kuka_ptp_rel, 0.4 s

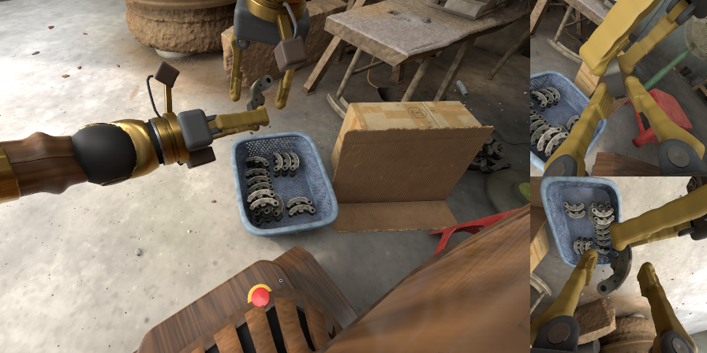R joints 124 3 4 115 15 2 20, 425 -210 448, 16 9 -98, 57 81 17, 57. L joints 58 7 74 68 17 -26 -91, 402 -187 419, -1 -99 -16, -66 -12 74, 19. Torso joints 25. Camera 145 -40 660, 50 -33 -80, -54 -84 1

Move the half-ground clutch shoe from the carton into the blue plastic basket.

R: PTP_REL {A1 -0.28, A2 0.18, A3 1.24, A4 3.12, A5 6.20, A6 8.85, A7 6.63}
L: PTP_REL {A1 1.97, A2 0.14, A3 -1.00, A4 0.52, A5 -6.19, A6 2.24, A7 -7.83}
L: GRIP(0.0)
